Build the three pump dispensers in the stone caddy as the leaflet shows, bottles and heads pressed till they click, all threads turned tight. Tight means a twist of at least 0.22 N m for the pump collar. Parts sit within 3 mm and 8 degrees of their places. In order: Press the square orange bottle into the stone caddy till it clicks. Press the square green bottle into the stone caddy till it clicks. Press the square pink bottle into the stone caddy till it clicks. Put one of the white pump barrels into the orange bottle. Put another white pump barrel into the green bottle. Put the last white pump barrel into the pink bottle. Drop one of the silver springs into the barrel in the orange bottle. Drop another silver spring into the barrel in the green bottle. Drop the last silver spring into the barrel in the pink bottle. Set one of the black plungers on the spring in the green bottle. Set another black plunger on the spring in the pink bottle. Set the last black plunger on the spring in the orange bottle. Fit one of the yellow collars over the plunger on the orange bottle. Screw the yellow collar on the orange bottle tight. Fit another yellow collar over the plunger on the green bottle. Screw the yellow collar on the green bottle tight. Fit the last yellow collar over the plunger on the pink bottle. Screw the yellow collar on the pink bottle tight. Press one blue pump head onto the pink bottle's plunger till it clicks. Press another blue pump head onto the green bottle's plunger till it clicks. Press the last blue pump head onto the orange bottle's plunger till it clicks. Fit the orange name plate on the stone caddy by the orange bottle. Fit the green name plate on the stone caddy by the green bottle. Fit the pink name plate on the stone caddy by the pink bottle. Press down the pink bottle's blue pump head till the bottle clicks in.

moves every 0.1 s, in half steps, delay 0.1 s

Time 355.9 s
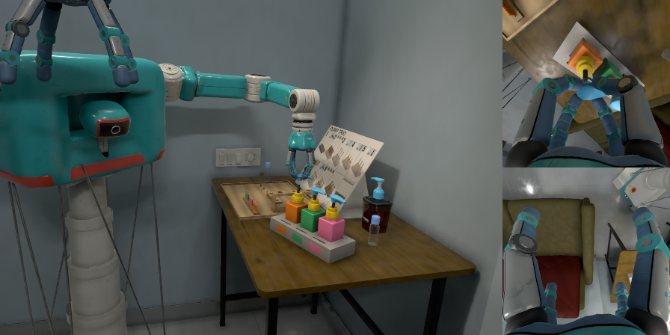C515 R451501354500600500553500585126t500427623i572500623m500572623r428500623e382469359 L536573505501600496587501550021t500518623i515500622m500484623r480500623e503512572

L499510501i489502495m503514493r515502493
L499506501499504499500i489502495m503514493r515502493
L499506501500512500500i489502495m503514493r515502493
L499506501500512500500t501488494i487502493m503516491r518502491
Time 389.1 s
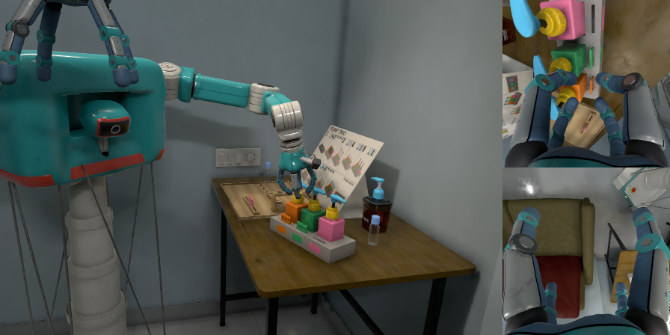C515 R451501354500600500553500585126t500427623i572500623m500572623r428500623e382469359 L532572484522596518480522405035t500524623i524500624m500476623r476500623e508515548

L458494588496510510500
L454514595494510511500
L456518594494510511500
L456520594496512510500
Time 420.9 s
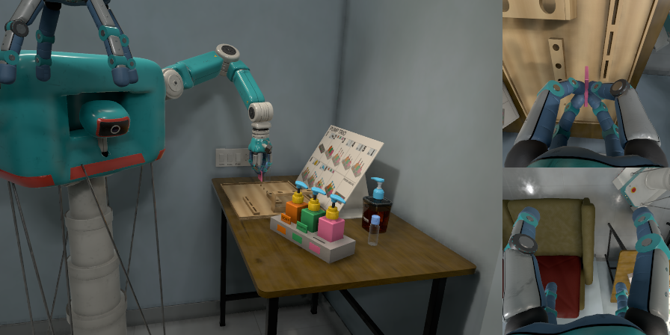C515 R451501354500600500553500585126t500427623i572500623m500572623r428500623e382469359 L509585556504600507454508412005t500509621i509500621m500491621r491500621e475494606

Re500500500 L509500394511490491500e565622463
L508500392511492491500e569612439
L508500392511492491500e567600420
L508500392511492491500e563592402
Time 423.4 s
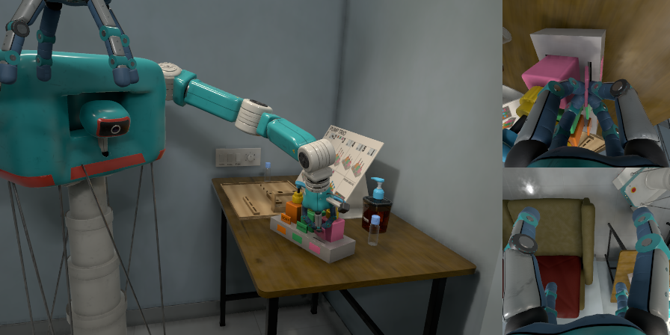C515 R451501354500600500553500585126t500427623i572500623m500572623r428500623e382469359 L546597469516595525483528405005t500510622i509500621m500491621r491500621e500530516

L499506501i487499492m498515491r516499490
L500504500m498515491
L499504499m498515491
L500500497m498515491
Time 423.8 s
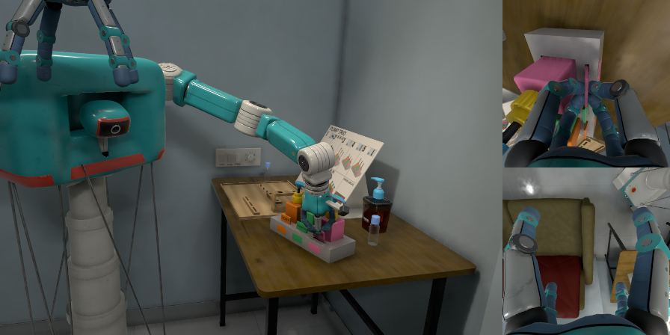C515 R451501354500600500553500585126t500427623i572500623m500572623r428500623e382469359 L546599468516596525485527405005t500510622i509500621m500491621r491500621e500531516

L501498499m498515491
L501498496m498515491
Lm498515491
L499500501494500497500m498515491
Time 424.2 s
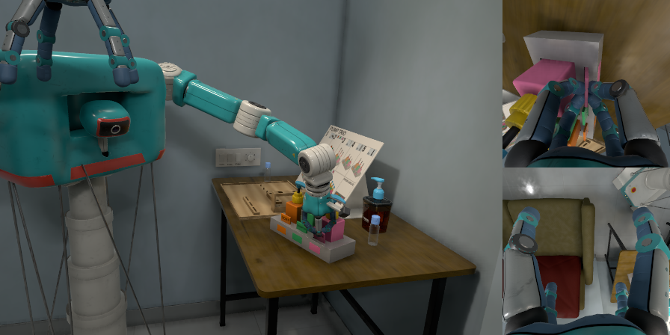C515 R451501354500600500553500585126t500427623i572500623m500572623r428500623e382469359 L546599468516596525485527405005t500510622i509500621m500491621r491500621e499531514

L499502504489500492500m498515491
L497504506487500490500m498515491r515499491
L497502506489500492500m498515491
L499502504491500494500m498515491
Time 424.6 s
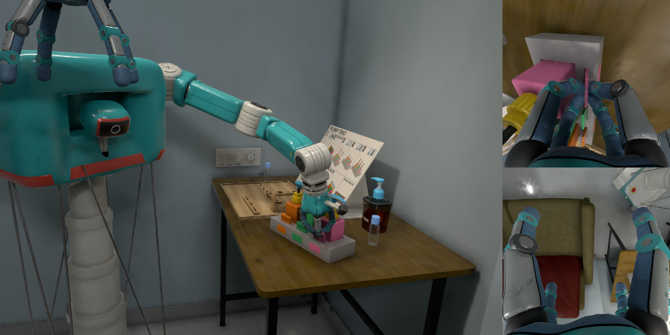C515 R451501354500600500553500585126t500427623i572500623m500572623r428500623e382469359 L546600468521596518486521403005t500510622i509500621m500491621r491500621e502533523

Lm498515491
L499500501m498515491
Li487499493m498515491
Lt500495497i490499495m498511493r512499493
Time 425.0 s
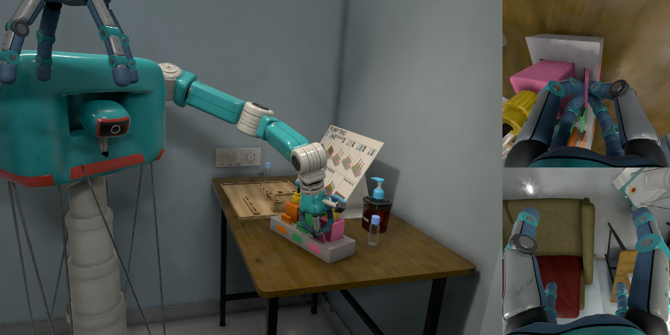C515 R451501354500600500553500585126t500427623i572500623m500572623r428500623e382469359 L546600469522596515486518403005t500510622i509500621m500491621r491500621e502533524

Lt500498499i497500498m499504498r504500498
Lt500501500i501500500m500499500r499500500
Lt500502500i502500500m500498500r498500500
Lt500503500i503500500m500497500r497500500
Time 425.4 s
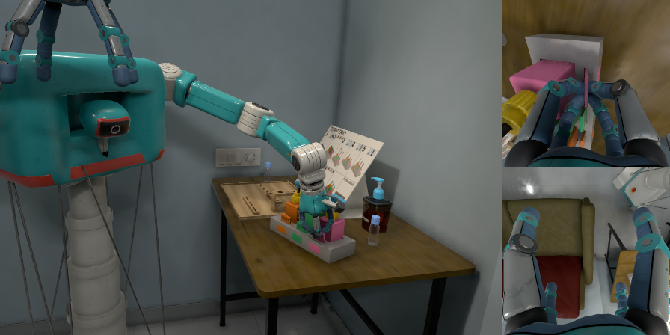C515 R451501354500600500553500585126t500427623i572500623m500572623r428500623e382469359 L546600469522596515486518403008t500511622i510500621m500489622r490500622e502533524

Lt500504500i504500500m500496500r496500500
Lt500504500i504500500r496500500
Lm500496500
Lt500501500r499500500
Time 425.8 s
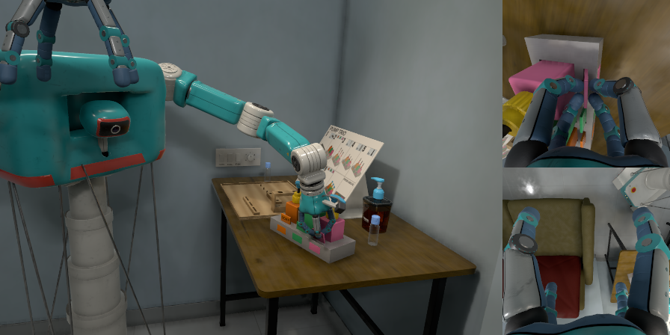C515 R451501354500600500553500585126t500427623i572500623m500572623r428500623e382469359 L545601468522596515486518403015t500515622i514500621m500487621r486500622e502533524

hold
Lm500497501
L501496504m500496501
L501494504
L503490506
L503484506i501500500m500496502
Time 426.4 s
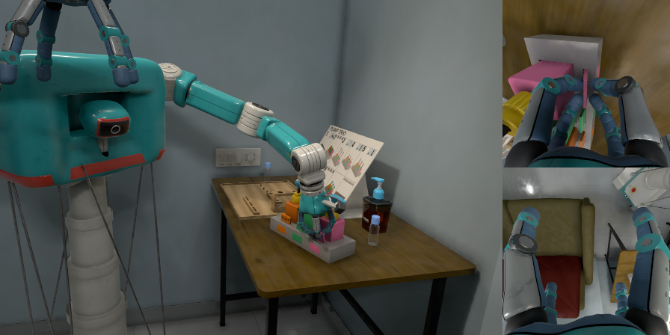C515 R451501354500600500553500585126t500427623i572500623m500572623r428500623e382469359 L545600468522596515486518403016t500516622i514500621m500486621r485500622e502533524

L501476504
L496474499t500501501m500499501r499500501
L497480500i501500501m500501500
Lt500501500
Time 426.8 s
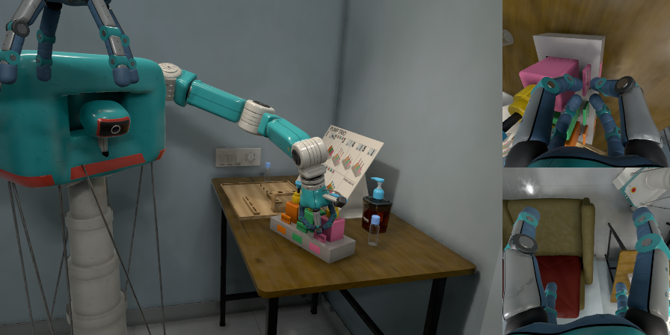C515 R451501354500600500553500585126t500427623i572500623m500572623r428500623e382469359 L546596469522596515486518403020t500516623i515500621m500483622r484500622e503531525

hold
hold
hold
hold
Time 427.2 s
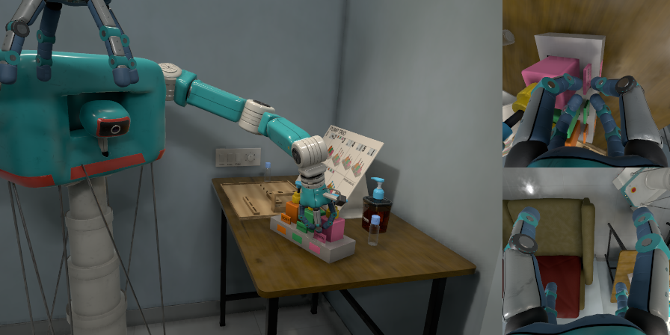C515 R451501354500600500553500585126t500427623i572500623m500572623r428500623e382469359 L546596469522596515486518403019t500517622i516500622m500484622r484500623e503531525

hold
L489486494
L482476487
L486480492i501500500m500499500r499500500
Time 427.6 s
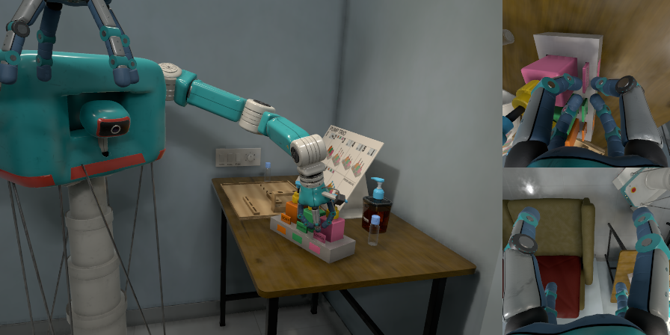C515 R451501354500600500553500585126t500427623i572500623m500572623r428500623e382469359 L544594467522596515486518403019t500517622i516500622m500484622r484500623e503530525

Lt500501501i502500501m500498501r498500501
hold
hold
Lt500501500r499500500
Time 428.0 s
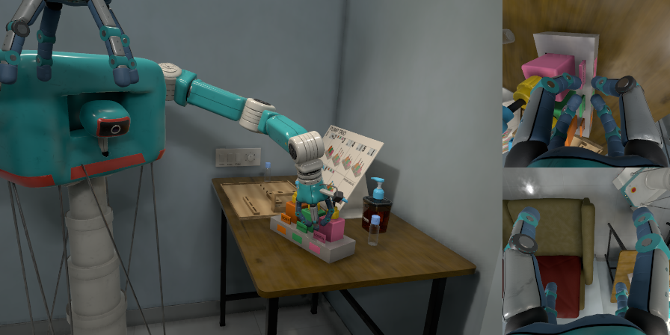C515 R451501354500600500553500585126t500427623i572500623m500572623r428500623e382469359 L543593467522596515486518403022t500518623i517500623m500482623r483500623e503530525

Li501500500
hold
Lt500504500i504500500m500496500r496500500
L497490500t500506500i506500500m500494500r494500500
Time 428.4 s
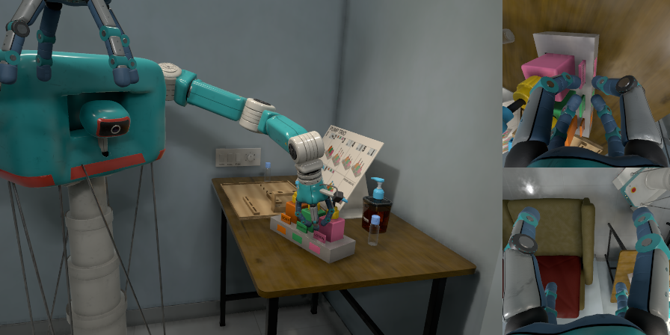C515 R451501354500600500553500585126t500427623i572500623m500572623r428500623e382469359 L543593467522596515486518403024t500519623i519500623m500482623r481500623e503530525

L497480500m500494500
L500464500
L499454501499496499500r498500500
L499454501493470496500
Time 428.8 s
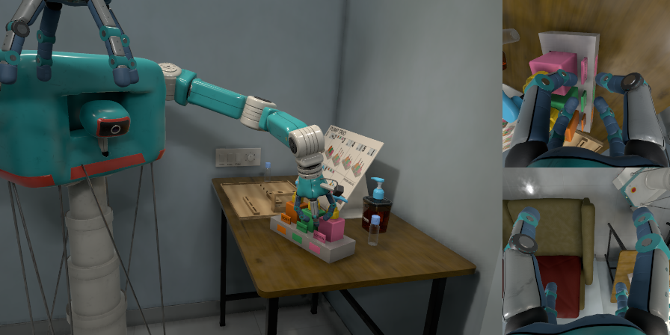C515 R451501354500600500553500585126t500427623i572500623m500572623r428500623e382469359 L543587467522596515487518402035t500524623i524500623m500476623r476500623e504527526

L499460501489442492500e500500500
L499466501484420487500
L497470500480408486500
L497466500477402486500
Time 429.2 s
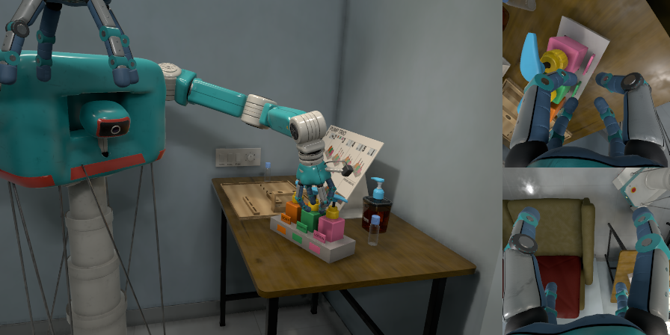C515 R451501354500600500553500585126t500427623i572500623m500572623r428500623e382469359 L543579467522596515543505410035t500524623i524500623m500476623r476500623e505527526

L499466501476400487500
L503468503476400493500
L506470506476400496500
L510474510477398497500e497510500
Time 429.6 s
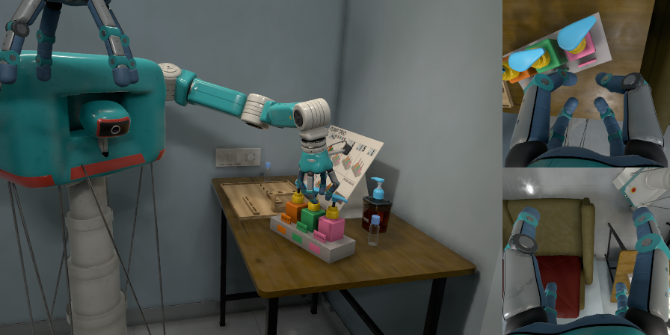C515 R451501354500600500553500585126t500427623i572500623m500572623r428500623e382469359 L544573467517598512593488466035t500524623i524500623m500476623r476500623e505527527

L517480514479398499500
L520486517482400502500
L523486517483400503500
L523490517484398504500
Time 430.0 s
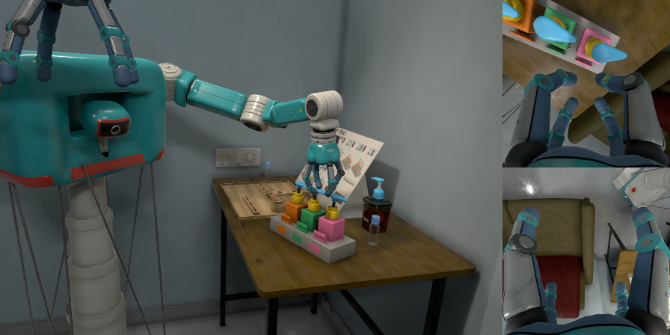C515 R451501354500600500553500585126t500427623i572500623m500572623r428500623e382469359 L548570470508599506590490543035t500524623i524500623m500476623r476500623e504528527

L523492517487398504500
L523494517489398506500
L523496517492402506500
L519506515496426504500
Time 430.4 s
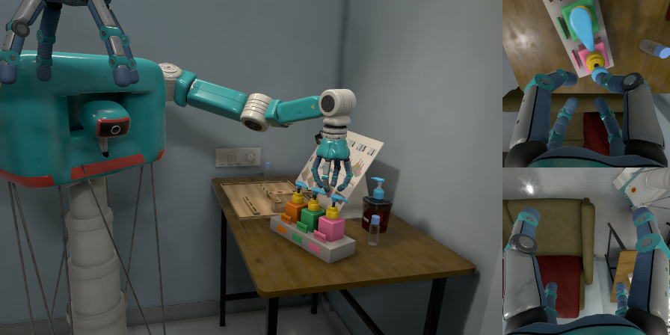C515 R451501354500600500553500585126t500427623i572500623m500572623r428500623e382469359 L554569474501600501534499594035t500524623i524500623m500476623r476500623e504527526

L516512513499454501500
L509508508500478500500
hold
hold
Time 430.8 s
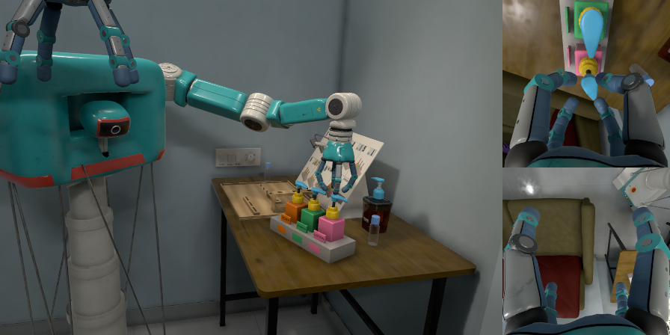C515 R451501354500600500553500585126t500427623i572500623m500572623r428500623e382469359 L556571476500600500513500599035t500524623i524500623m500476623r476500623e504527525

hold
hold
L503496503500490500500t500492500i492500500m500508500r509500500
L506496503500478500500t500488500i488500500m500512500r512500500
L504496501500474500500t500488500i488500500m500512500r512500500e494504492
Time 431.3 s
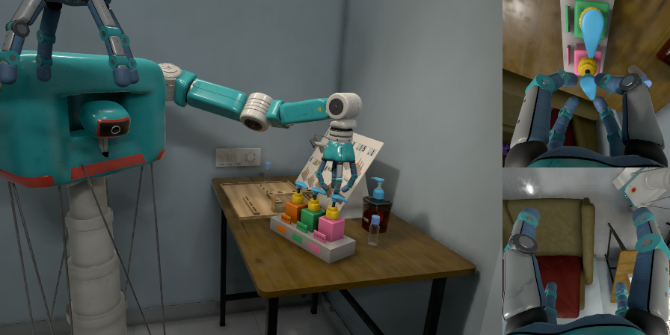C515 R451501354500600500553500585126t500427623i572500623m500572623r428500623e382469359 L557571476500600500505500600024t500518623i519500623m500481624r481500624e504527524

L499498501500474500500t500497499i495500498m500505498r506500498
L496500501500474500500t500494497i490500495m500510495r511500495
L499498501499478499500t500499500i498500499m500502499r503500499
L500500500500488500500t500496499i495500498m500506498r505500498
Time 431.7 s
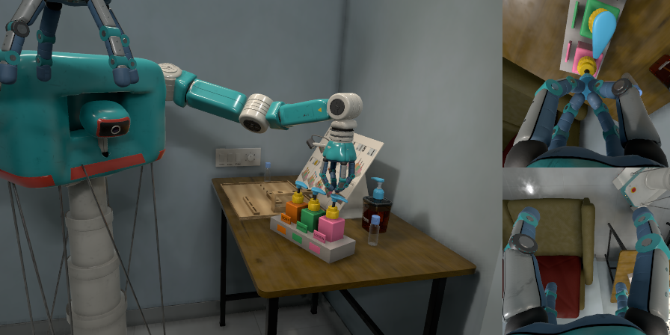C515 R451501354500600500553500585126t500427623i572500623m500572623r428500623e382469359 L557571476500600500487500599007t500511622i509500621m500490621r492500621e504528524

L499502501t500494498i492500497m500508497r507500497
L499504501t500493496i490500495m500510495r510500495
L499506501t500502502i503500503m500497503r497500503
L499506501t500500501i501500501m500500501r500500501
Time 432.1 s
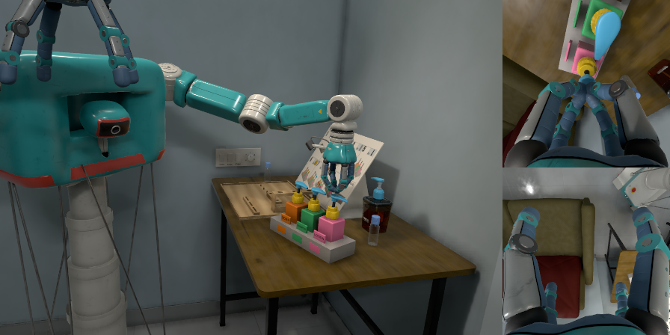C515 R451501354500600500553500585126t500427623i572500623m500572623r428500623e382469359 L557573476500600500485500599003t500509622i507500621m500492621r493500621e503528523

L499506501500502500500t500503502i504500503m500497502r497500502
L499506501499514499500t500501501r498500501
L497504500499528499500t500501500i502500501
L499506501500532500500
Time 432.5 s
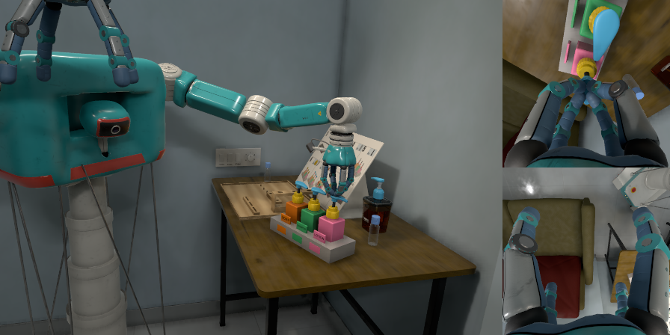C515 R451501354500600500553500585126t500427623i572500623m500572623r428500623e382469359 L557574476500600500495500600007t500510623i510500623m500489623r490500623e503529524

L499510501500532500500r499500500
L497516503500524500500t500501501i502500501
L499520504500514500500r498500500
L499526504i503500502r498500501
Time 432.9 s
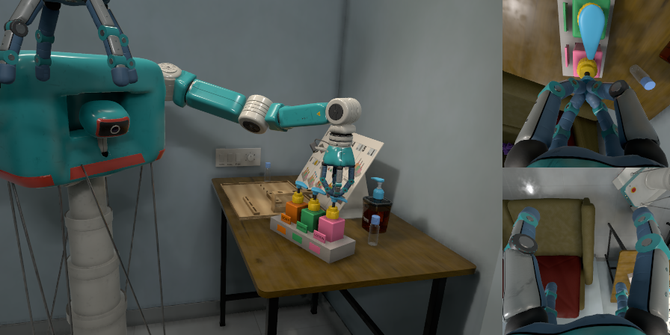C515 R450501354500600500553500585126t500427623i572500623m500572623r428500623e382469359 L557574476501600499513501599007t500510622i509500622m500489623r491500622e503529524

L499530504
L499534504r497500502
L499538504t500502502i504500502
Lt500503502
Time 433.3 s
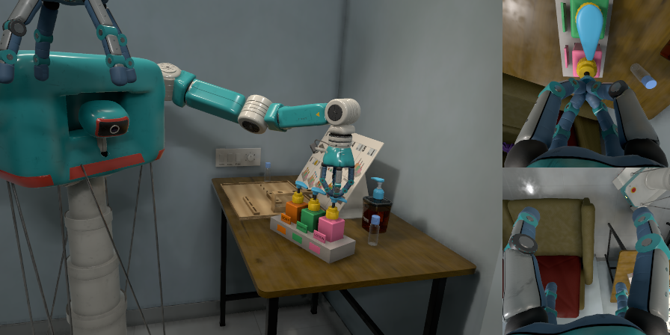C515 R450501354500600500553500585126t500427623i572500623m500572623r428500623e382469359 L557575476502600499514501599005t500508622i508500622m500489623r492500622e503529524

Lt500505503i505500503m500500501
L500536506i506500503r495500503
Lt500506503r494500503
Lt500507504i507500504
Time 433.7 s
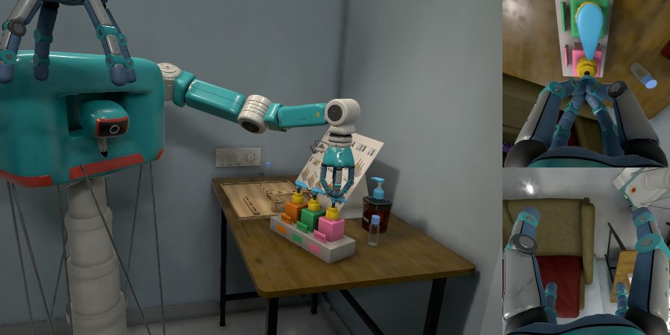C515 R450501354500600500553500585126t500427623i572500623m500572623r428500623e382469359 L557575475502600499514501599005t500508622i508500622m500490623r492500622e503529524

Lm500499501r493500503
Lt500508504i508500504
Lr493500503
Lt500509504i509500504r492500503
L500530506t500516504i516500504m500492501r486500503
L500512506t500526503i525500503m500483500r476500502
L500494506t500528503i528500503m500481500r475500502
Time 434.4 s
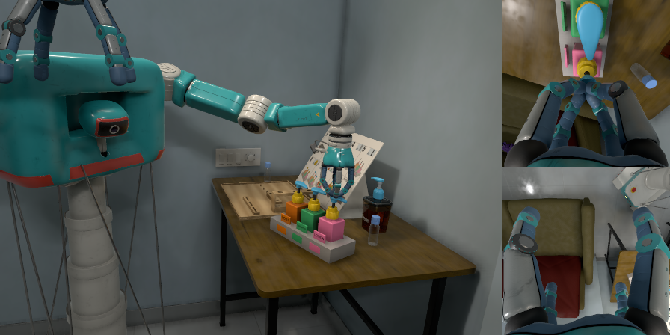C515 R450501354500600500553500585126t500427623i572500623m500572623r428500623e382469359 L557575475501600499514500599011t500512622i512500622m500487623r488500622e503529524

L499482504i521500501m500491500r478500501
L496470501500500500500t500498499i501500499m500498500r494500500
L496476501t500490499i492500499m500502500r506500500
L499488501t500490499i490500499r510500500
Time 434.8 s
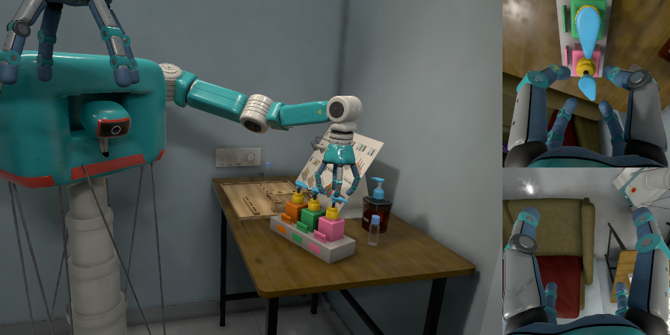C515 R451501354500600500553500585126t500427623i572500623m500572623r428500623e382469359 L557572476500600500514500599043t500532624i532500624m500475623r467500624e504527525

Lr508500499
L499496501
hold
Lr501500500
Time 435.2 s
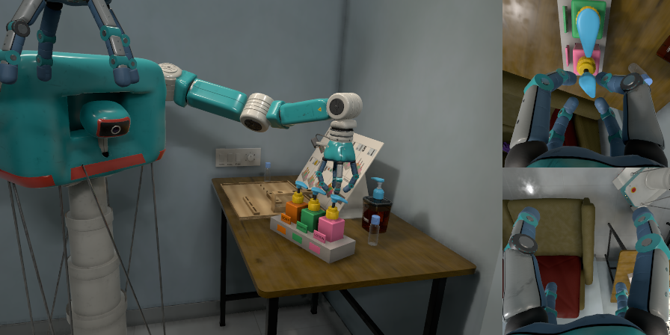C515 R451501354500600500553500585126t500427623i572500623m500572623r428500623e382469359 L557571476500600500514500599035t500524624i524500623m500476623r475500623e504527525

L499500501500496500500i501500500m500499500r499500500
L499506501500482500500r499500500
L499512501500470500500
L499512501500464500500
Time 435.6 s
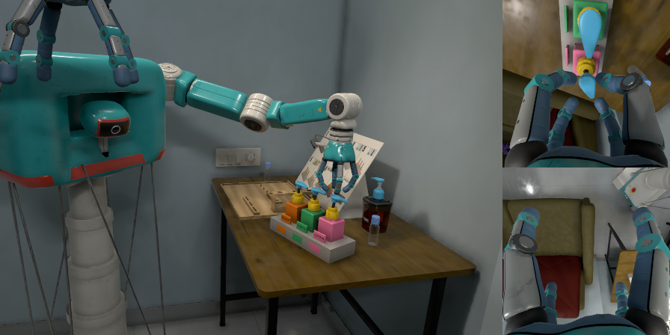C515 R451501354500600500553500585126t500427623i572500623m500572623r428500623e382469359 L557572476500600500504500600035t500524623i525500623m500476623r475500623e504528525

L499514501500468500500
L499518501500482500500
L499518501
L499508501500498500500
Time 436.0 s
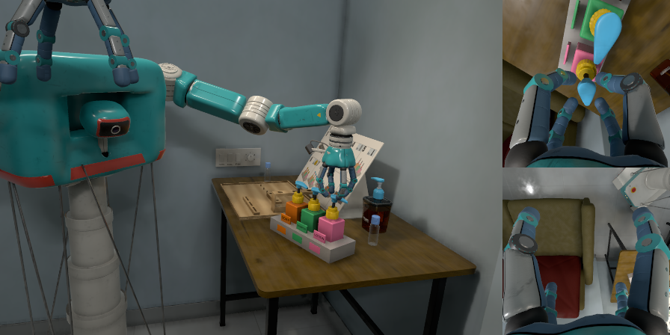C515 R451501354500600500553500585126t500427623i572500623m500572623r428500623e382469359 L557576476500600500486500599036t500524623i525500624m500475623r475500623e503530524

hold
hold
Lt500494500i494500500m500505500r505500500
hold
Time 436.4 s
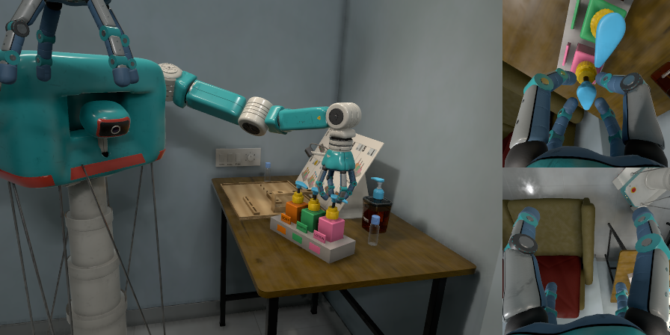C515 R451501354500600500553500585126t500427623i572500623m500572623r428500623e382469359 L557577476500600500485500599034t500523624i524500624m500476623r475500623e503530524

Lt500494500i494500500m500505500r505500500
Lt500494500i494500500m500505500r505500500
Lt500494500i494500500m500501500r501500500
Lt500499499i494500499
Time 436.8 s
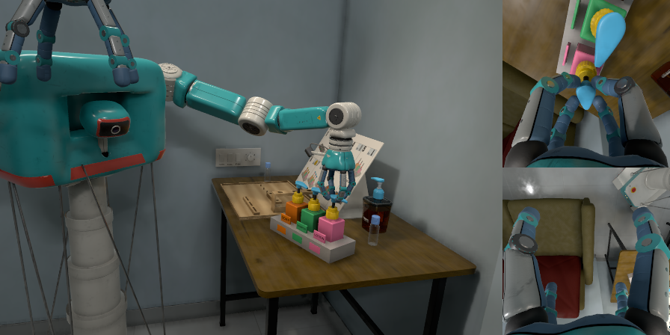C515 R451501354500600500553500585126t500427623i572500623m500572623r428500623e382469359 L557577476500600500485500599024t500517624i518500624m500479624r479500624e503530524

Lt500496497i495500497m500507497r506500497
Lt500493496i491500495m500513495r512500495
Lm500511496r511500496
hold
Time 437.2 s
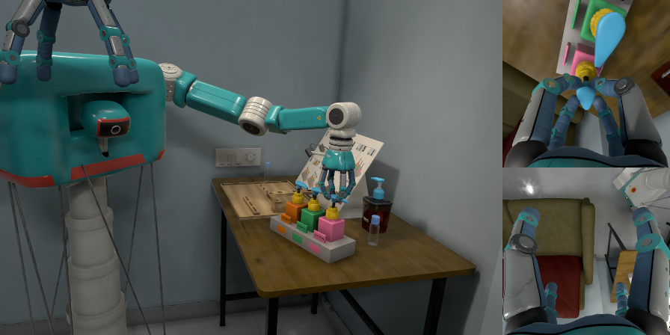C515 R451501354500600500553500585126t500427623i572500623m500572623r428500623e382469359 L557577476500600500485500599022t500516623i516500623m500480623r480500623e503530524

hold
L499496501499504499500t500493497i490500495m500512495r511500495
L499494501497510497500t500490495i486500493m500516492r516500493
L497494503496520496500m499517492
L497496503494528497500t500490495m499517492r516500492
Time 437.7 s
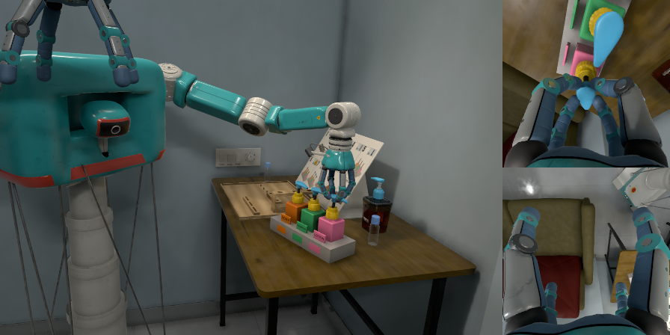C515 R451501354500600500553500585126t500427623i572500623m500572623r428500623e382469359 L557577476501600499491501600022t500516623i516500623m500480623r480500623e503531527

L497498503493532496500m499517492
L497496503493530496500
L497496503494526497500
L497496503494520497500
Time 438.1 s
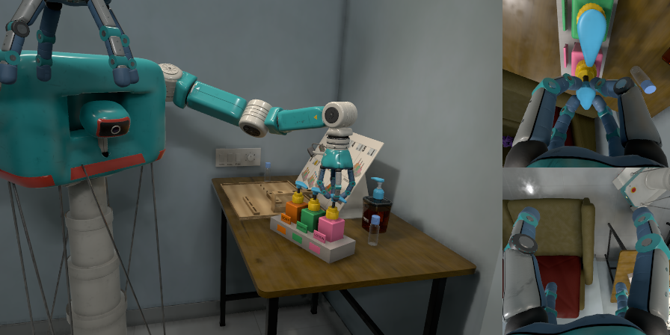C515 R451501354500600500553500585126t500427623i572500623m500572623r428500623e382469359 L557577477503600494514506599021t500515623i516500623m500480623r481500623e503533531

L497496503497510497500
L499496501
L497498500500500500500
hold
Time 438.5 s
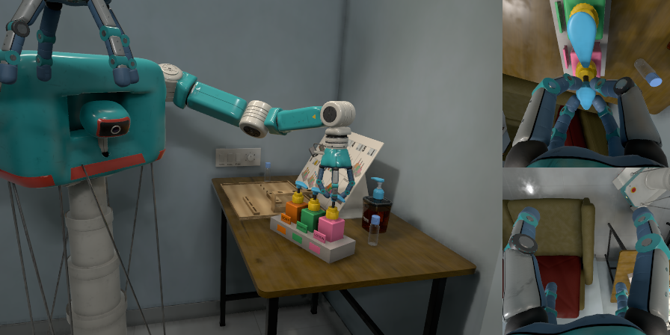C515 R451501354500600500553500585126t500427623i572500623m500572623r428500623e382469359 L556577477504600492520507598021t500515623i516500623m500480623r481500623e503533532

hold
hold
Li486499493m499517492r516499493
Lt500490495i485499492m499518491r517499492e497506497
L499492501496500496500i485499492m499518491r517499492
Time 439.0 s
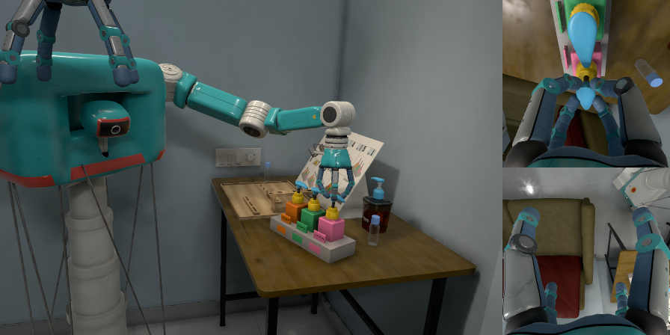C515 R451501354500600500553500585126t500427623i572500623m500572623r428500623e382469359 L556577477503600492520507598021t500515623i516500623m500480623r481500623e503534532

L497488503493500496500t500489495i485499492m498518491r518499491
L499486504494500497500i485499492m498518491r518499491
L499490501i485499493m498519491r518499492
Lt500488494i483499491m498521489r520499490
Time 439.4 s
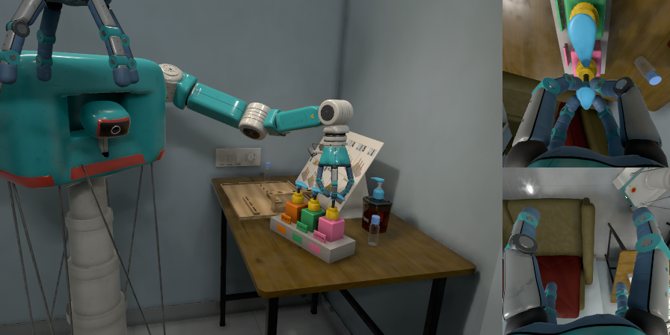C515 R451501354500600500553500585126t500427623i572500623m500572623r428500623e382469359 L556576477505599488521510597021t500515623i516500623m500481623r481500623e503535534

L497490500t500486493i481499490m498522488r522499489
Li480499489m498523488r522499488
Li481499489m498523488r522499488
L499492501i481499489m498523487r522499488
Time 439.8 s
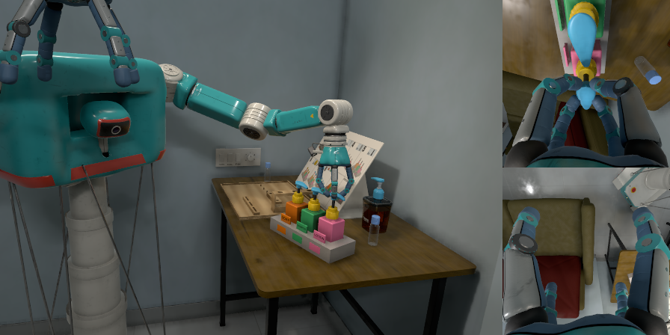C515 R451501354500600500553500585126t500427623i572500623m500572623r428500623e382469359 L556576477505599488521510597021t500515623i515500623m500481623r481500623e503535534

L499502501i481499489m498523487r522499488
L499512501i481499489m498523487r522499488
L497512500i481499490m498523488r522499488
Li481499490m498523488r522499488
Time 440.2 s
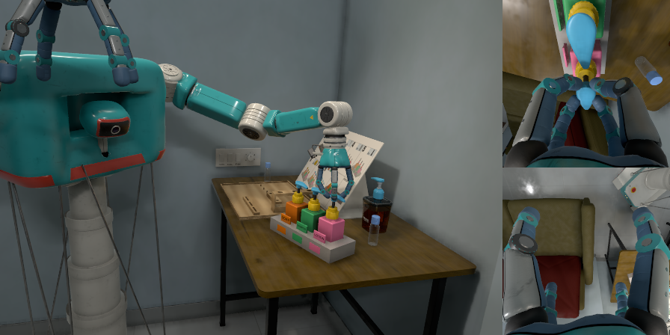C515 R451501354500600500553500585126t500427623i572500623m500572623r428500623e382469359 L556577477506599488521511597021t500515623i515500623m500481623r481500623e503536534

Li481499490m498522488r522499488
Li481498490m498523488r522498488
Lt500490494i486499492m498518491r517499491
L499498501t500496499i495500498m499506498r506500498
Lt500501500i501500500m500499500r499500500
L499496501t500502500i502500500m500498500r498500500
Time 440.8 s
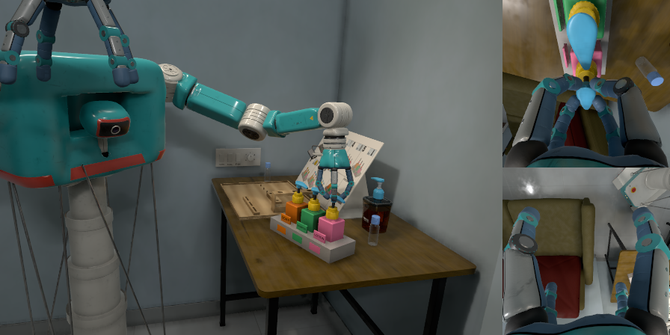C515 R451501354500600500553500585126t500427623i572500623m500572623r428500623e382469359 L556577477506599488521510597024t500516623i517500623m500479624r479500624e503536534

L499496501t500503500i503500500m500497500r497500500
L499492501t500504500i504500500m500497500r496500500
L499488501t500508500i508500500m500493500r493500500
L499482501m500496500r496500500
L499480501503500500500m500499500r499500500
